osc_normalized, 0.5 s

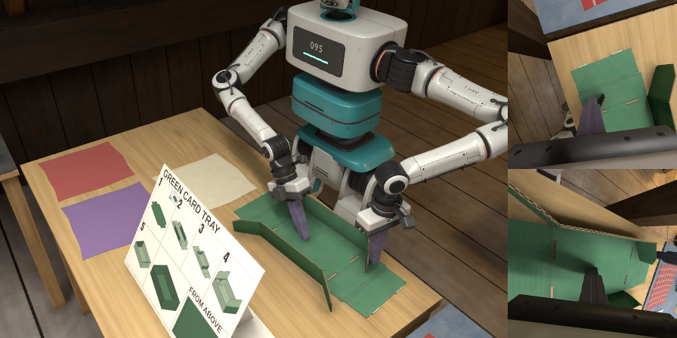R 376 233 16, -1 50 -86, -4 86 50, 0. L 312 423 42, -1 0 -100, 99 -17 -1, 0. Base. Camera 1053 871 920, -50 -64 -59, -79 62 0

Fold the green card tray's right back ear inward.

[0.000, 0.000, 0.000, 0.000, 0.000, 0.000, 1.00, 0.132, -0.338, 0.000, -0.001, -0.007, 0.225, 1.00, 0.000, 0.000, 0.000]
